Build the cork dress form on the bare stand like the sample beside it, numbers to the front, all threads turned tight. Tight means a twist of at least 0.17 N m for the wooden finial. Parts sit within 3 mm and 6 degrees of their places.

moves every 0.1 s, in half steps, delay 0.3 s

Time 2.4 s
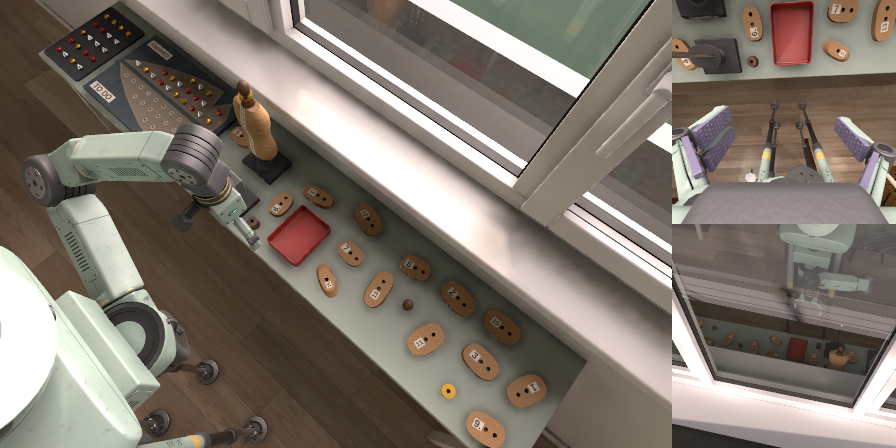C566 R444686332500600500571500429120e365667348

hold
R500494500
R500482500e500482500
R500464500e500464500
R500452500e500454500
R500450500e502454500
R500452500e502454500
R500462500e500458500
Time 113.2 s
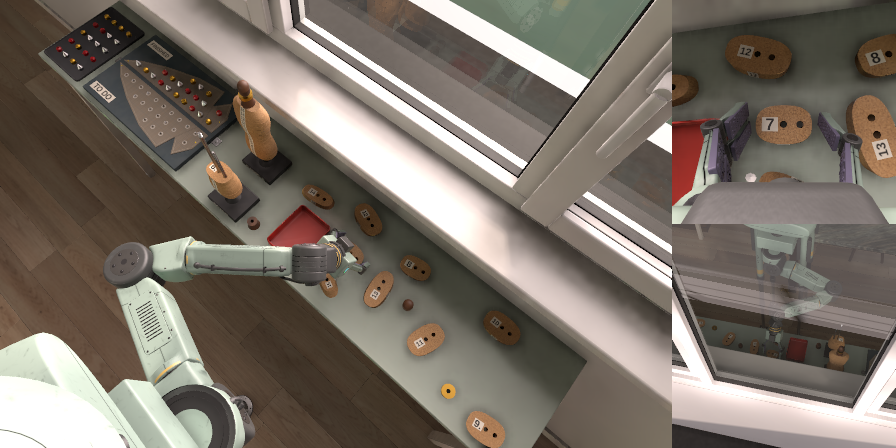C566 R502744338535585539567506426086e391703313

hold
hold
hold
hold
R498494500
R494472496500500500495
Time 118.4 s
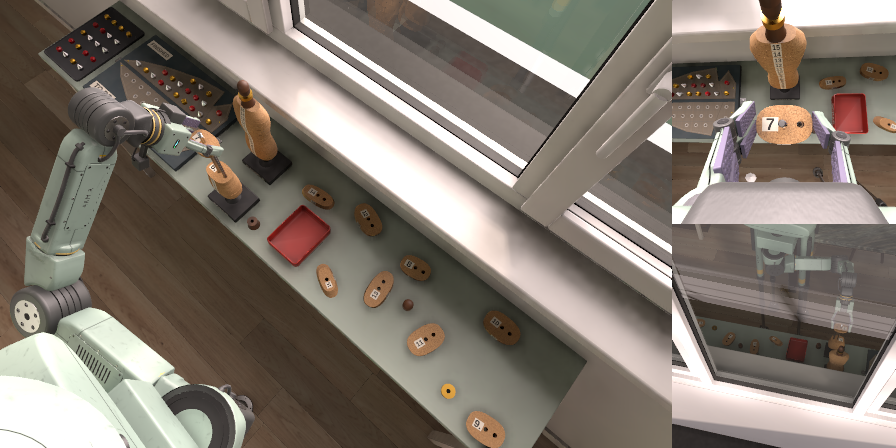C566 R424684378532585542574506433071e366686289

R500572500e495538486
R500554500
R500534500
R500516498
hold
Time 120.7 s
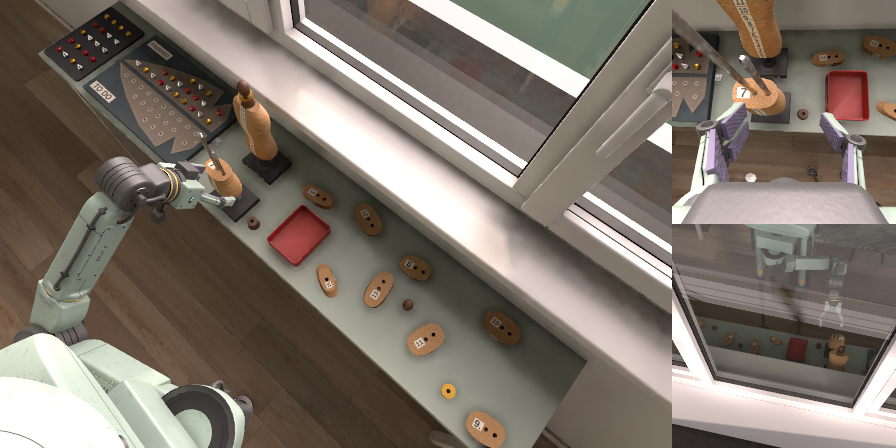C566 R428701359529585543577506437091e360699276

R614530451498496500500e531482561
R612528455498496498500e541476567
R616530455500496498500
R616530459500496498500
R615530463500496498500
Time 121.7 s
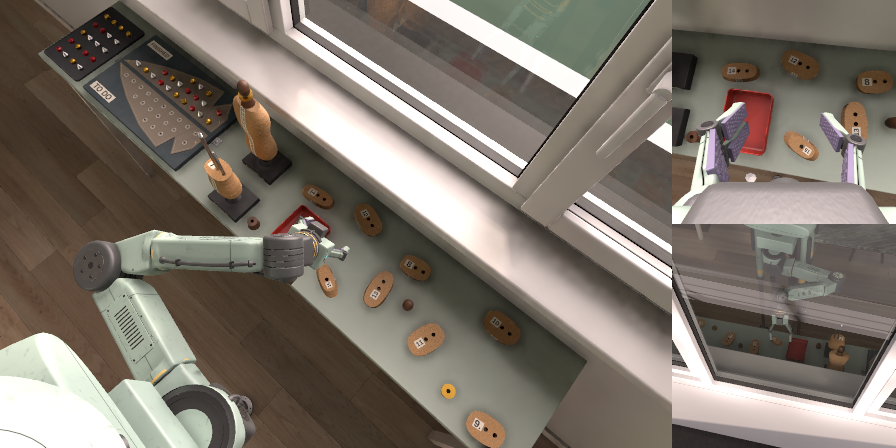C566 R493718335525586545584505445091e391688315

R620534478
R616532479
R612530481500500498500e619502522
R587524485e589502511
R561516489e560504505
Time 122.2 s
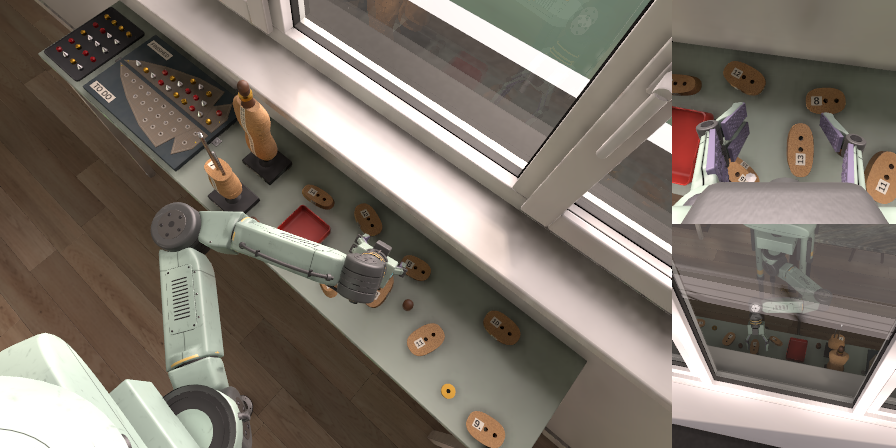C566 R522726328524585546584505447091e419686328

R531510494
R510502501
hold
hold
hold
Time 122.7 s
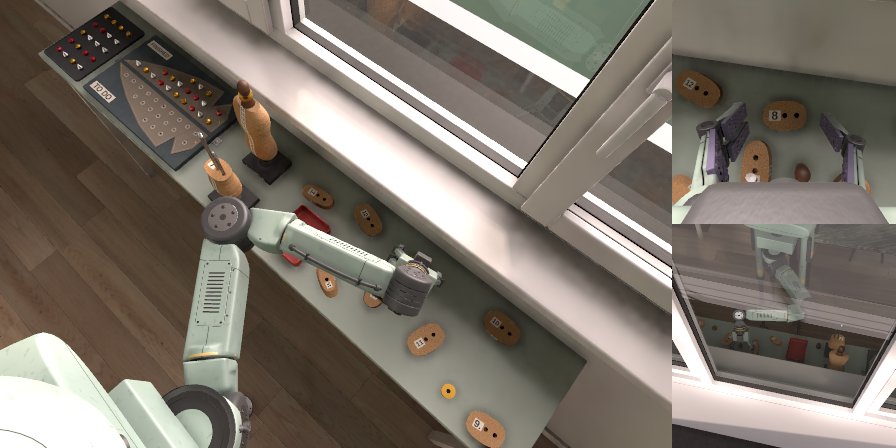C566 R540731325524585546585505447091e442687331

R500500500
R502512502
R505532508
R507546511
R507552513e498520500
R505544510
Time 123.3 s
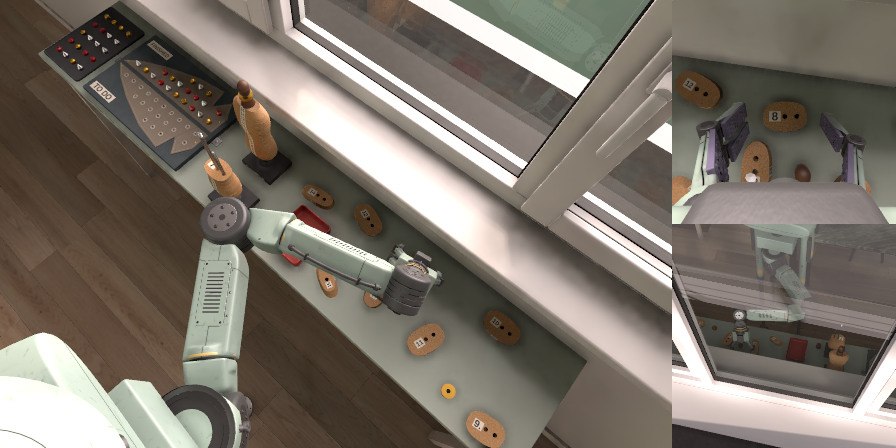C566 R540732325525585546584504447091e441688331

R503530508
R502518504
hold
hold
R500500500500500500482
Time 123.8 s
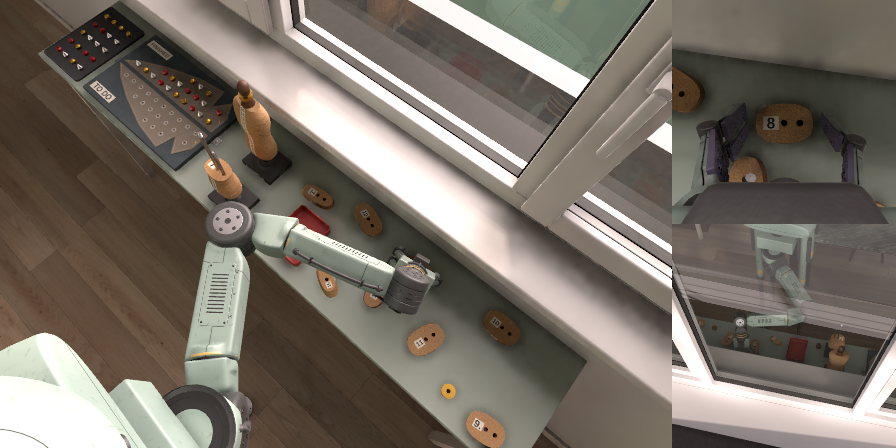C566 R542743328525585546584504447091e441693331

hold
hold
hold
hold
hold
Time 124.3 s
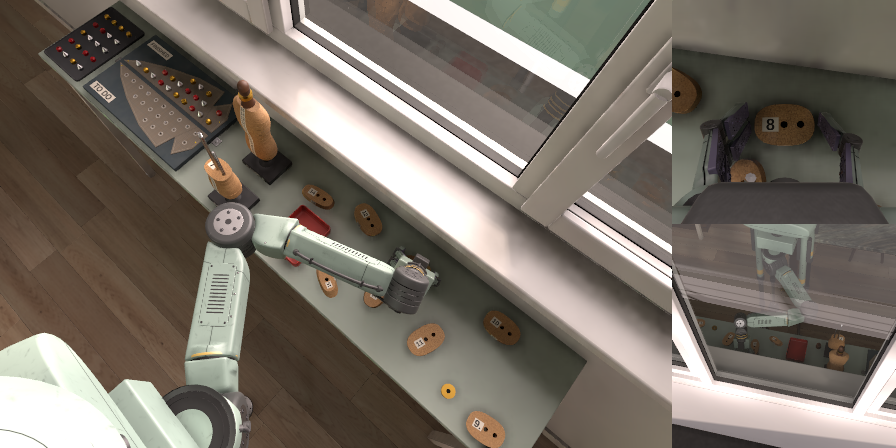C566 R542744328525585546584504447079e441694331

R500496498500500500496
R497472492
R493446487
R491438487
R491446487e498468502
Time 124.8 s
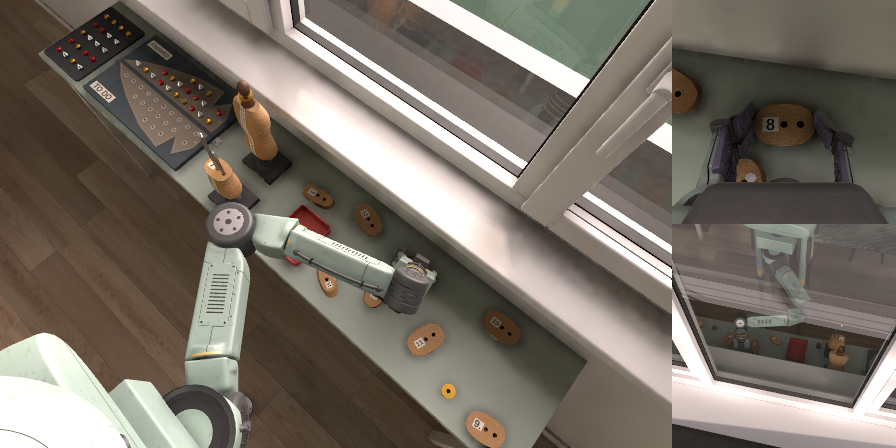C566 R542743328525585546584504447075e441694331

R495470492
R498490498
hold
hold
R477482508
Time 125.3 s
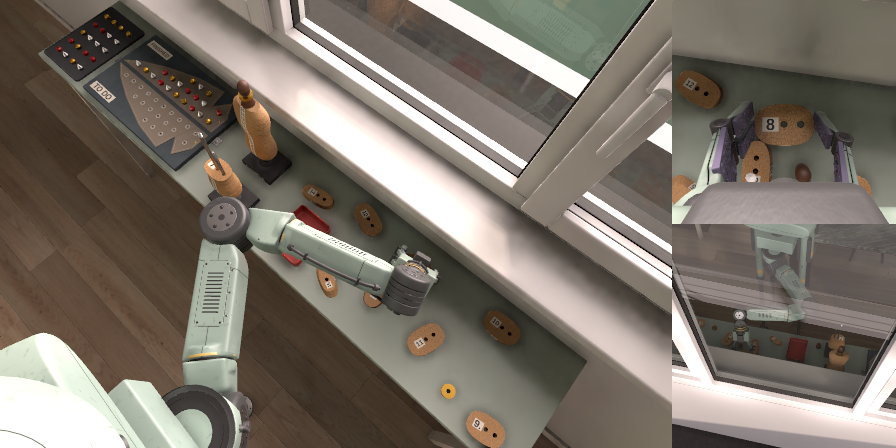C566 R540731325525585546584504447075e441687331

R450464518
R424448528
R411438533e405474484
R403434536e393476477
R403432538500500502500e396480472
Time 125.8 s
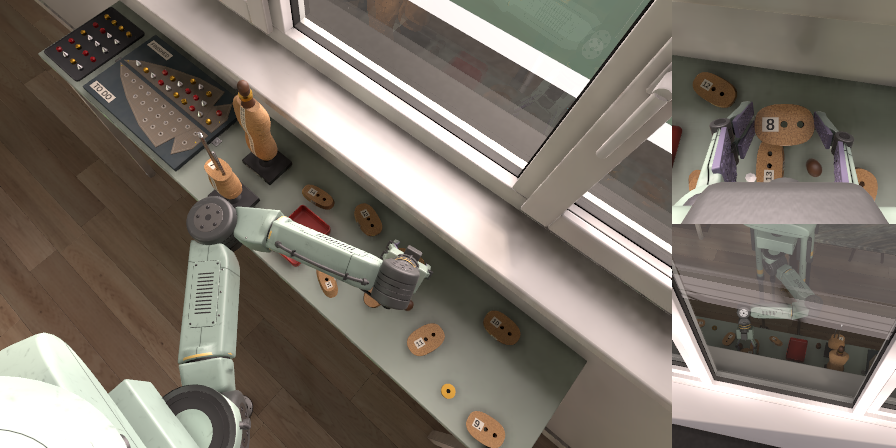C566 R530724328525585546584504446075e431686331

R403434538e400486466
R405436538e409492463
R404436542502502502500e413492457
R404436546e415494453
R406438547502502500500
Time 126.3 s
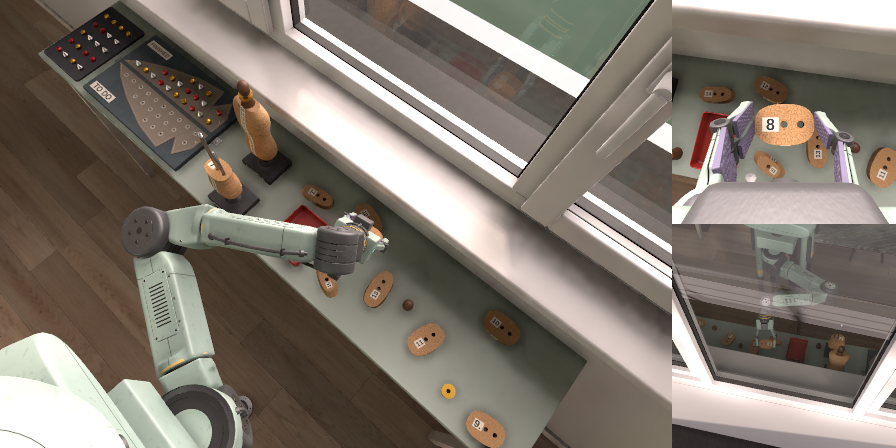C566 R505706339525585546584504446075e404681322

R406438547502504500500
R406440545
R406440545500502502500e451496460
R402438546500504502500e457490460
R402440546502504502500e454476452
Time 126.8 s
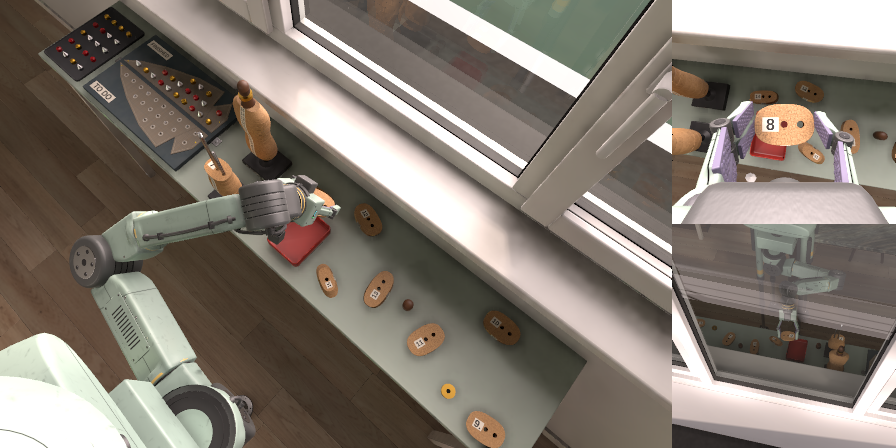C566 R479689351527584546582505443075e384682310

R404442546502504500500e456464448
R402442546e467468457
R400446548502504500500e480482472
R400452548502508502500e487494483
R400462550502510502500e491496487
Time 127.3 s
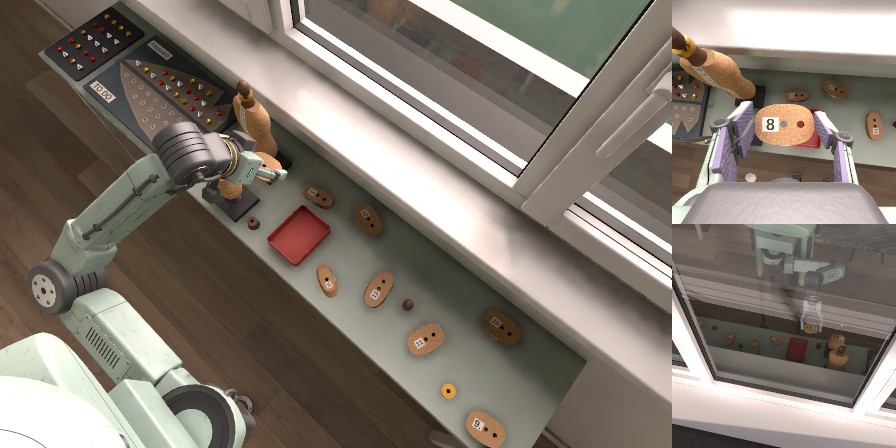C566 R455674362528584545580505440075e375677300

R404476548502512500500e493502491
R423494540502510500500e491508489
R452512524502506500500
R479520512
R494518506
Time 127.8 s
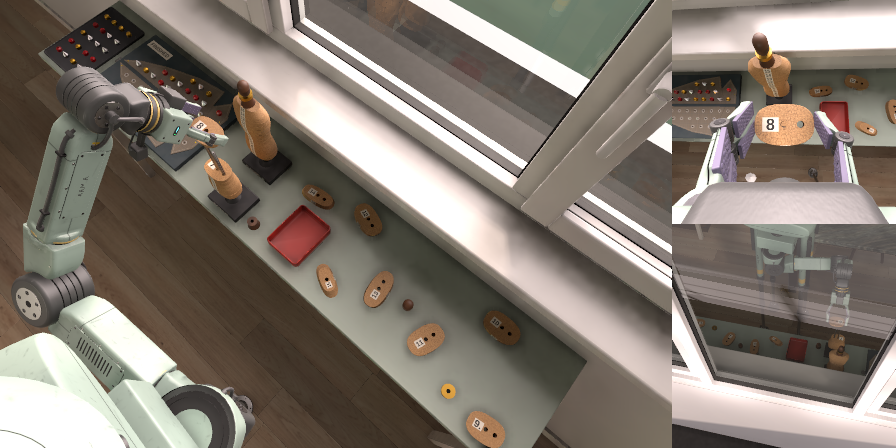C566 R427664376533584543574506433075e371675295

R502516500
R502514500
R502510500
hold
hold
